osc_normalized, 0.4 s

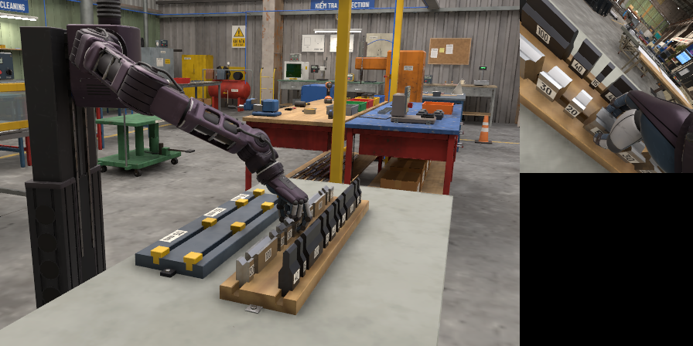R 592 -321 45, -1 0 -100, 96 -28 -1, 21, tips 13 23 104, 20 56 105, 5 56 105, -8 34 52, -17 33 47. Base. Camera 626 -1378 404, -10 97 -22, 99 11 2

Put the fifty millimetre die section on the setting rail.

[0.000, 0.002, 0.122, 0.000, 0.000, 0.000, 0.84, 0.000, 0.000, 0.000, 0.000, 0.000, 0.000, 0.000, 0.000, 0.000, 0.001, -0.001, -0.017, -0.005, 0.001, -0.023, 0.000, 0.000, 0.000]
